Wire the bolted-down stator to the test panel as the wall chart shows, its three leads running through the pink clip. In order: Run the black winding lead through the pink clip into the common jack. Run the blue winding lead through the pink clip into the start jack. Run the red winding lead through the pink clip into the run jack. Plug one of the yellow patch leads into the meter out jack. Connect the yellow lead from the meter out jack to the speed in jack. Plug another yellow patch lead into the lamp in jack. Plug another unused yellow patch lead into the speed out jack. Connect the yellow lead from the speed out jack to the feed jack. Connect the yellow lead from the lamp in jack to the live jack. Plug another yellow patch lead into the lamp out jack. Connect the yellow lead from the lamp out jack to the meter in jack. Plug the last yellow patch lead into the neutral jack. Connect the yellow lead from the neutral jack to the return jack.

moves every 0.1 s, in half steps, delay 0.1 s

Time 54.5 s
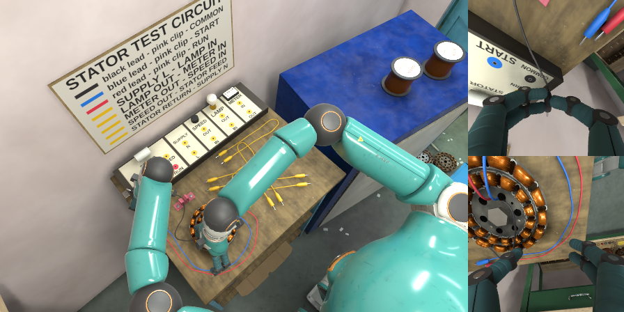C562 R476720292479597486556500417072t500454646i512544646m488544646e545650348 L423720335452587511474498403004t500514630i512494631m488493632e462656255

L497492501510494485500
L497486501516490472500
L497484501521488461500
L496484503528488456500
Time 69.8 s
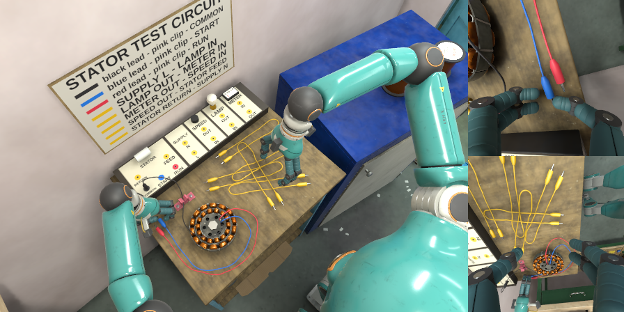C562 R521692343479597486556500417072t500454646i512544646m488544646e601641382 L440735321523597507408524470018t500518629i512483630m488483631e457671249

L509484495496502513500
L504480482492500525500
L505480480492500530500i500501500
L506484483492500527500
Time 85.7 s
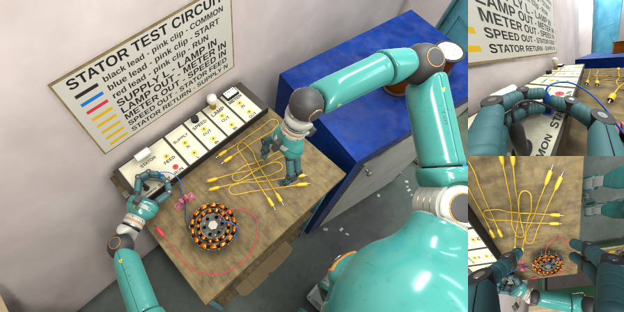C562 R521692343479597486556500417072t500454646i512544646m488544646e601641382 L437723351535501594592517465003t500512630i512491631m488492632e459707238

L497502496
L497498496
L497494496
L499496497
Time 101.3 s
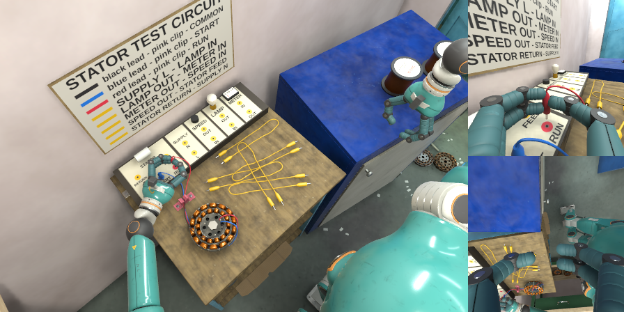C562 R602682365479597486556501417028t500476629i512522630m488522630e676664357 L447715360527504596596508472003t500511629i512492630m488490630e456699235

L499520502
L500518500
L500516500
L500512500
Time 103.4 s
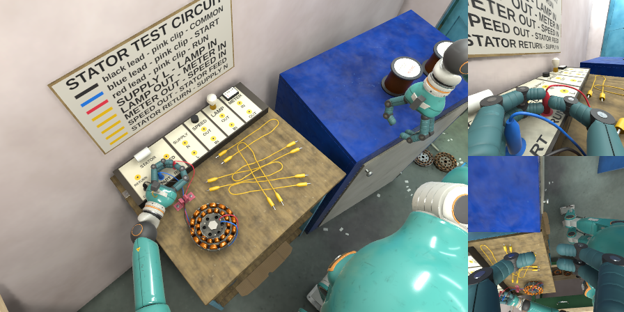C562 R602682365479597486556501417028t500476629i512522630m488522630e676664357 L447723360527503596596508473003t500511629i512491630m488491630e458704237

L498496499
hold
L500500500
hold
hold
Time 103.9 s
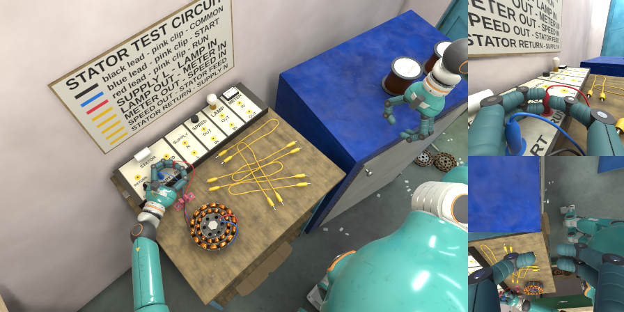C562 R602682365479597486556501417028t500476629i512522630m488522630e676664357 L447723360527504596596507473003t500511629i512492630m488491630e458704236

L500502500t500483487i500513491m500515491
L498504499t500492494i500505496m500506496
Lt500503499i500495499m500496499
Lt500507500i500492500m500493500
L500500500t500508501i500491501m500492501
L500494500i500494501m500493501
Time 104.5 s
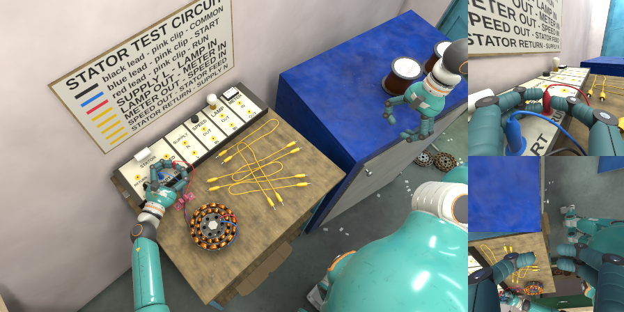C562 R602682365479597486556501417028t500476629i512522630m488522630e676664357 L447723360527504596596507473012t500515629i512487630m488487630e458704236

L500482500t500502501i500498501
L500470496m500499500
L497456488t500499500m500501500
L495450478e484456473
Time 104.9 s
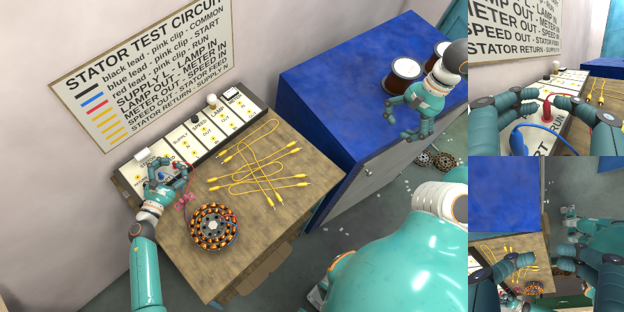C562 R602682365479597486556501417028t500476629i512522630m488522630e676664357 L447718360527504596596507473020t500519630i512483631m488482631e457702235

L492456470
L491472467
L495488478
hold
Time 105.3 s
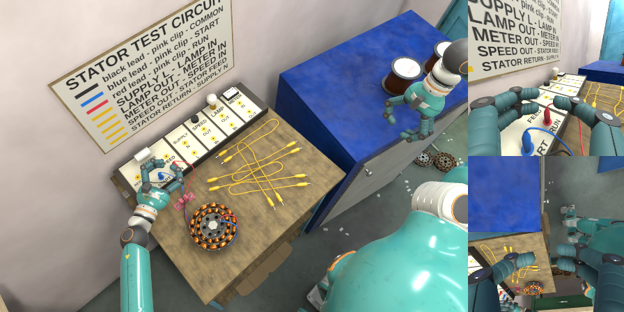C562 R602682365479597486556501417028t500476629i512522630m488522630e676664357 L445710353527504596596507473018t500518630i512483631m488483631e454694229

hold
hold
L495496487492500503500t500505500i500494500m500495500
L491492467482502505500e490434475
L485484444469502509500e490390460
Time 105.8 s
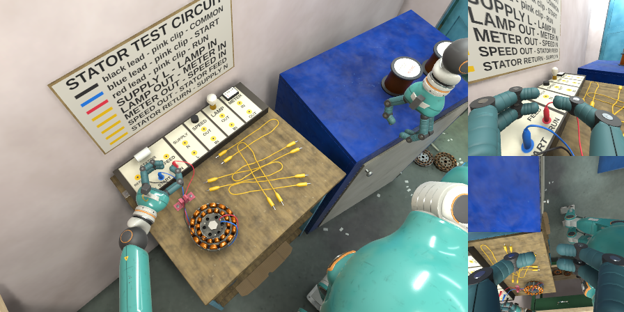C562 R602682365479597486556500417028t500476630i512522630m488522630e676664357 L445710352527506596596507473020t500519630i512482631m488482631e454692227

L478482425460500514500e497368454
L478480425463502522500m500499500e507374461
Re501498498 L481482438471508528500t500501500e515394478
L487484463485514537500e513426495
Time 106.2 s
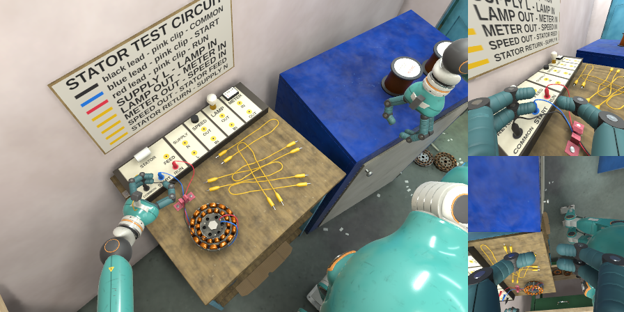C562 R602682365479597486556501417028t500476629i512522630m488522630e676663357 L441707338525532591595511470028t500523630i512477631m488478631e453667218

L494486484498520546500e508464497
L500486496507526550500e502490501
L499490497510528549500e501496503
L498488499512528550500
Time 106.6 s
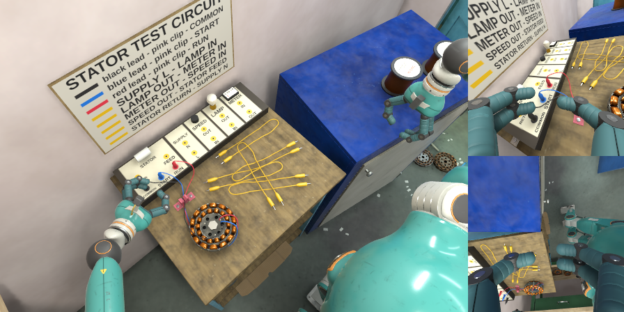C562 R602682365479597486556501417028t500476629i512522630m488522630e677663357 L439704332525543586582538457029t500524630i512477631m488478631e455657217

L500488500512528550500
L499492497512528548500
L499492497512528548500
L499492497512526548500
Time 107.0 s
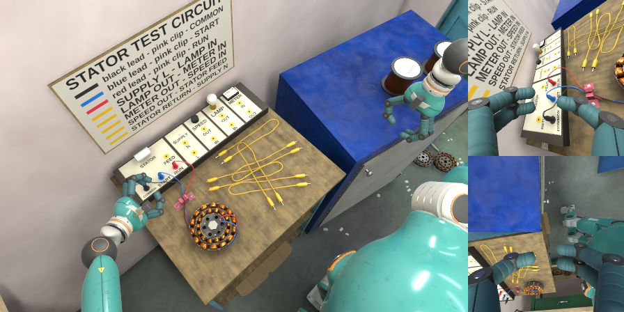C562 R602682365479597486556501417028t500476629i512522630m488522630e677663357 L439701332527545585551568447029t500524630i512477631m488478631e455658217

L499492497512528548500
L497494496511528547500
L497494496510528549500
L500494496512530548500
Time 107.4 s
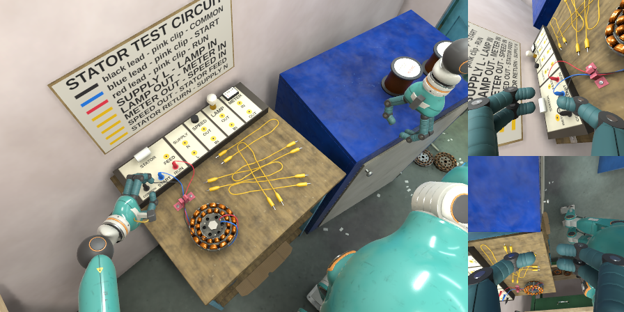C562 R602682365479597486556501417028t500476629i512522630m488522630e677663357 L439700331528548583511585448029t500524630i512477631m488478631e455659216

L498496495512530548500
L498496495511530547500
L498494495511530547500
L500496496511530547500
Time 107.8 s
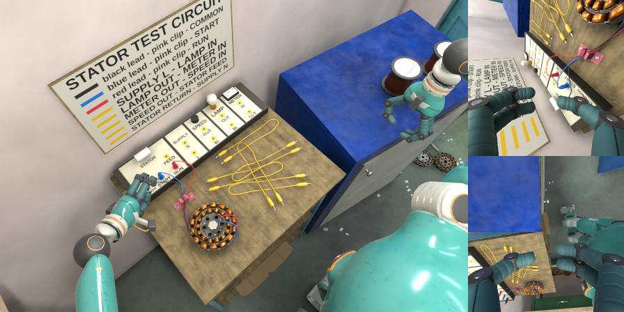C562 R602682365479597486556501417028t500476629i512522630m488522630e677663357 L438699330529551581468585458029t500524630i512477631m488478631e454660216

L498496495511530547500
L498496495512532545500
L498496495512532545500
L498496495511532547500
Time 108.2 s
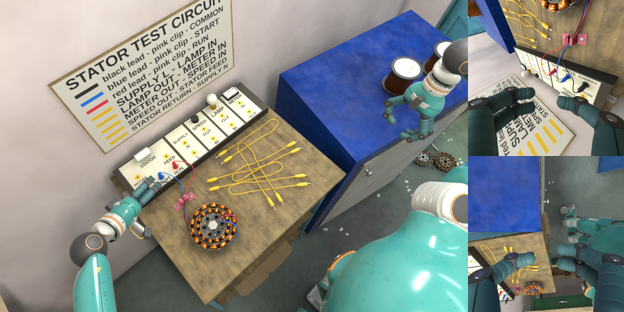C562 R602682365479597486556501417028t500476630i512522630m488522630e677663357 L438698329529554579429567480029t500524630i512477631m488478631e454661216

L498494495511532547500
L498492495512534545500
L498492495512534545500
L498492495510534545500
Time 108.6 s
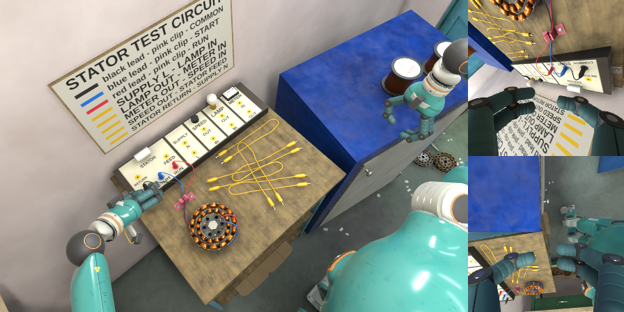C562 R602682365479597486556501417028t500476630i512522630m488522630e677663357 L437697328529557577410543502029t500524630i512477631m488478631e454661216

L498494495509532542500
L499496497507522528500
hold
hold
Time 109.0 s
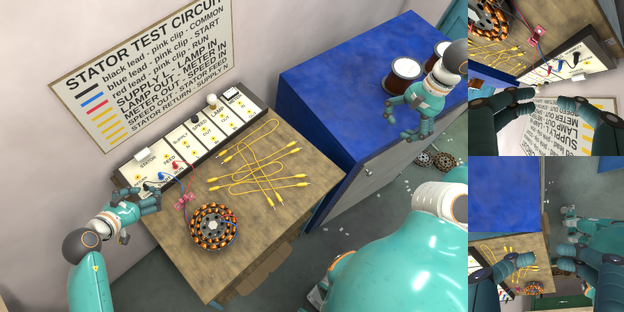C562 R602682365479597486556501417028t500476629i512522630m488522630e677663357 L437695327528561574404515525029t500524630i512477631m488478631e454662216

L499496497505514518500
L498492495509530537500
L499492493510536545500
L499492493510536545500
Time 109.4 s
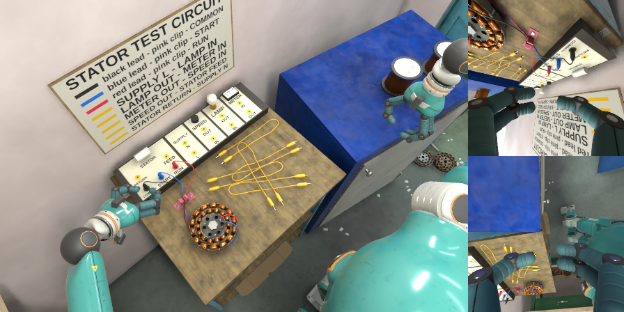C562 R602682365479597486556501417028t500476630i512522630m488522630e677663357 L437695326528562573407500536029t500524630i512477631m488478631e454662217

L498492495511536543500
L498492495509536542500
L498492495508538544500
L498490495511538543500
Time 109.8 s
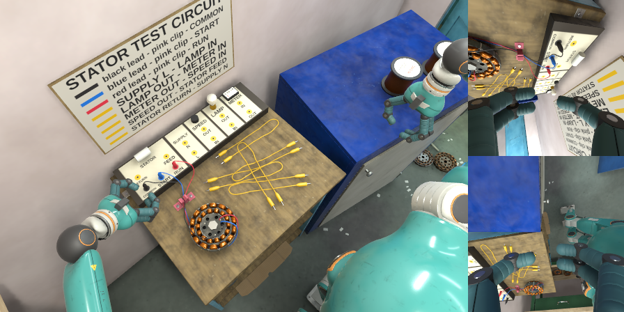C562 R602682365479597486556501417028t500476629i512522630m488522630e677663357 L436693324527566570425468558029t500524630i512477631m488478631e454662217

L499492493509538542500
L497494492509538542500
L498492495507538541500
L498492495508540539500
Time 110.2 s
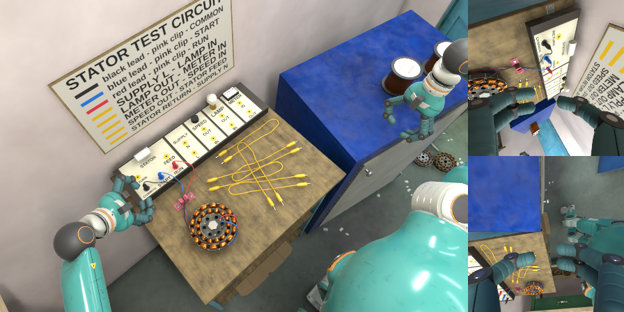C562 R602682365479597486556501417028t500476629i512522630m488522630e677663357 L436691323525569567459445573029t500524630i512477631m488478631e454662217

L498492495508540539500
L498494495507540541500e503494504
L500492496507542541500
L500492496508542539500
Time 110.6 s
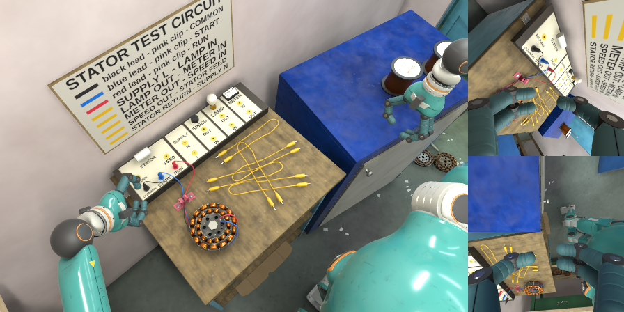C562 R602682365479597486556500417028t500476629i512522630m488522630e677663357 L435690322523574563506434575029t500524630i512477631m488478631e454661219

L499492497508542539500
L498492495506542538500
L498490495506542538500
L499492497505542536500
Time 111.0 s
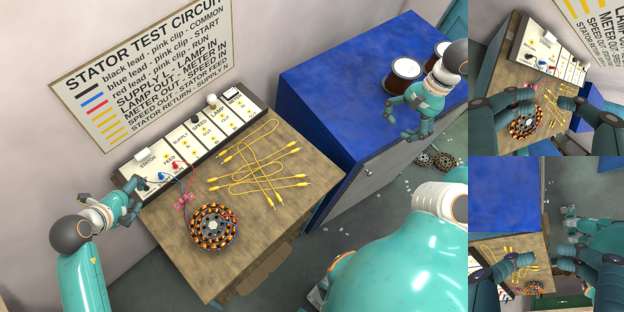C562 R602682365479597486556501417028t500476629i512522630m488522630e677663357 L435688321522576561543437564029t500524630i512477631m488478631e454661220

L499492497505544536500
L499492497505544536500
L499492497505544536500e503488508
L501492498505546536500e502492505
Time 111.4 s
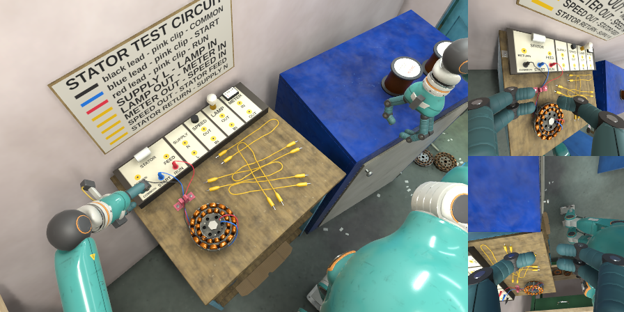C562 R602682365479597486556501417028t500476629i512522630m488522630e677663357 L435686320519580557580453538029t500524630i512477631m488478631e454660222

L499492497505546536500e501496507
L499494497503546535500
L499492497503546535500
L500492500503546535500
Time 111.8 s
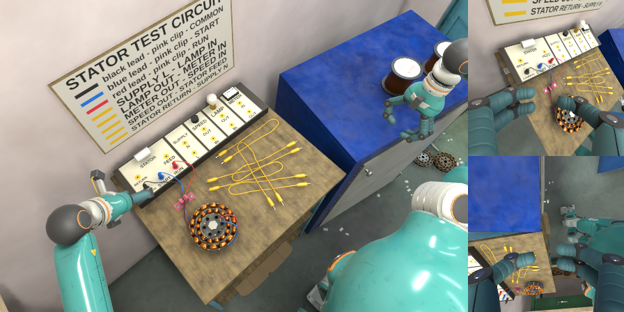C562 R602682365479597486556501417028t500476629i512522630m488522630e677663357 L435685319517583554596473510029t500524630i512477631m488478631e454659223

L500492500502544532500
L500494500501542529500
L500494500501532521500
L500496500502520514500
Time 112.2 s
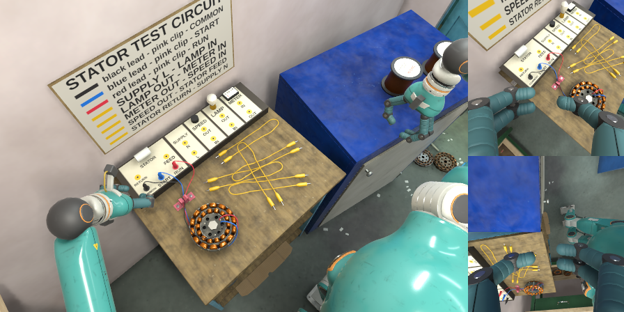C562 R602682365479597486556501417028t500476629i512522630m488522630e677663357 L435683319515585550597497476029t500524630i512477631m488478631e454659226

L500498500501510507500
hold
hold
R499502502493496505500
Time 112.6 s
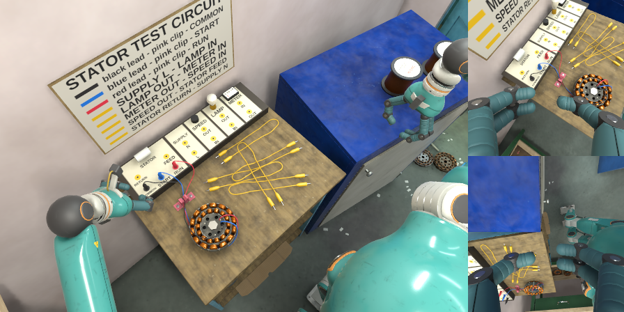C562 R602682365479597486556501417028t500476629i512522630m488522630e677663357 L435683319514586549594504467029t500524630i512477631m488478631e454659226

R499502502486494511500e504512495
R496504503475490519500
R494506504468486529500
R491510505465484536500e515528483
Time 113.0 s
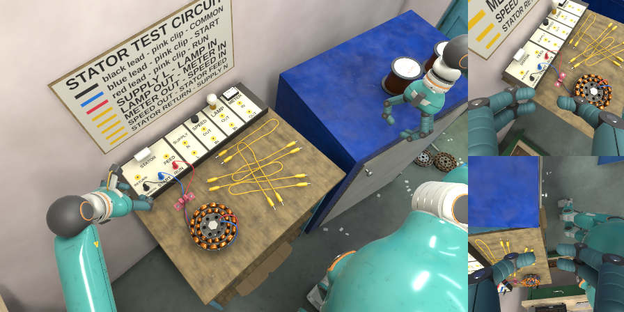C562 R601683365472593475560497420028t500476629i512522630m488522630e678665356 L435683319514586549594504467029t500524630i512477631m488478631e454659226

R487510505464484543500e511530487
R481508507468486544500e510530489
R475508506470488548500
R469510505474490550500e507510490
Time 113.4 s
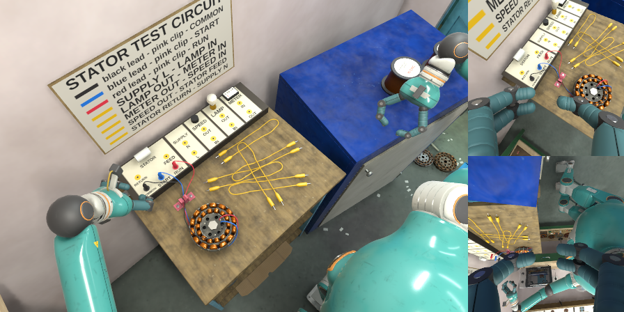C562 R597684366449567446572498430029t500476629i512522630m488522630e680672353 L435683319514586549594504467029t500524630i512477631m488478631e454659226

R463510504478494551500e502506496
R455508505479496552500e499498502
R446508505481500553500e492486512
R431510505484506552500e485478522 L500500500
